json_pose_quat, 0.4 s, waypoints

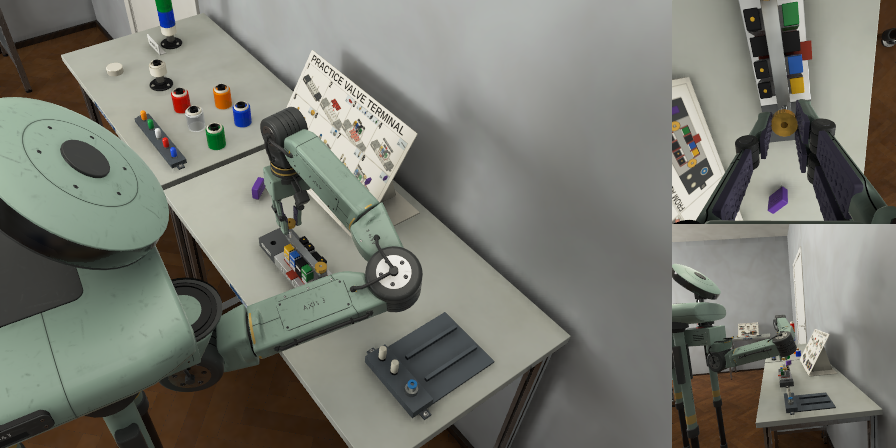R 531 265 131, 1 1 -100, -100 2 -1, 23. Base. Camera 152 -645 1115, 33 62 -71, 88 -47 1
{"arm": {"position": [0.531, 0.265, 0.131], "rotation": [0.004, -0.700, 0.714, 0.000], "gripper": 0.023}, "base": [0.000, 0.000, 0.000]}

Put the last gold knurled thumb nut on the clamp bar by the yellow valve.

{"arm": {"position": [0.531, 0.265, 0.121], "rotation": [0.002, -0.700, 0.715, 0.000], "gripper": 0.000}}
